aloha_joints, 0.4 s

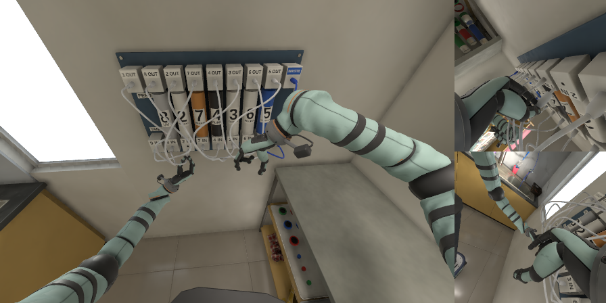R joints 74 49 -48 112 123 -86 23, 391 -34 1194, -8 2 -100, 20 98 0, 32, tips 12 8 104, 13 69 105, 6 37 62. L joints 23 22 -13 62 -37 73 -130, 548 205 1077, 36 -17 92, -36 88 31, 0, tips 13 -31 104, 18 -46 105, 3 -40 105. Torso joints 360. Base. Head 4 38. Camera 95 6 1501, 77 5 -64, 7 -100 0
[0.396, 0.384, -0.231, 1.087, -0.643, 1.275, -2.262, 0.00, 0.013, -0.031, 0.104, 0.018, -0.046, 0.105, 0.003, -0.040, 0.105, 1.292, 0.863, -0.830, 1.949, 2.139, -1.494, 0.409, 0.40, 0.012, 0.008, 0.104, 0.013, 0.069, 0.105, 0.006, 0.037, 0.062, 0.360, 0.000, 0.000, 0.000, 0.069, 0.662]

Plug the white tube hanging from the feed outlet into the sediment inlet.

[0.401, 0.390, -0.230, 1.102, -0.629, 1.214, -2.200, 0.00, 0.014, -0.048, 0.097, 0.017, -0.035, 0.100, 0.004, -0.034, 0.102, 1.292, 0.863, -0.830, 1.947, 2.140, -1.494, 0.408, 0.40, 0.013, 0.009, 0.104, 0.013, 0.069, 0.105, 0.006, 0.037, 0.062, 0.360, 0.000, 0.000, 0.000, 0.069, 0.662]
